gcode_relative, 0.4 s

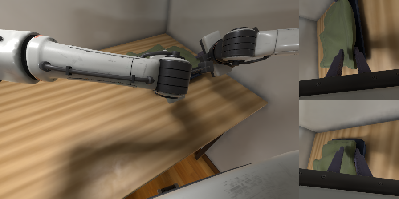R 544 -363 847, 71 -27 -65, -70 -22 -68, 32. L 486 -177 846, 71 -27 -65, -70 -22 -68, 32. Base. Head -16 50. Camera 144 -21 1160, 62 -18 -77, -27 -96 0

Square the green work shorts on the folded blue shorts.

T1 G91 G1 X-21.5 Y-3.7 Z6.2
T2 G91 G1 X-21.9 Y-3.3 Z5.8
